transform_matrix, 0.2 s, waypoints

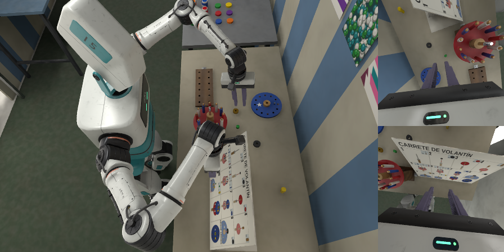R 379 -249 315, 0 0 -100, -8 -100 0, 48. L 526 69 240, 13 -9 -99, -97 21 -15, 25. Base. Camera 358 -588 1226, -5 49 -87, 100 -4 -8
right matrix: 0.997 -0.079 0.003 0.379 -0.079 -0.997 -0.002 -0.249 0.003 0.002 -1.000 0.315; gripper: 0.048
left matrix: -0.220 -0.967 0.131 0.526 -0.973 0.209 -0.094 0.069 0.063 -0.148 -0.987 0.240; gripper: 0.025
base: 0.000 0.000 0.000

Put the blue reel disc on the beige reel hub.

right matrix: 0.997 -0.079 0.003 0.379 -0.079 -0.997 -0.003 -0.250 0.003 0.003 -1.000 0.315
left matrix: 0.061 -0.980 0.189 0.575 -0.987 -0.088 -0.133 0.104 0.147 -0.178 -0.973 0.204; gripper: 0.052
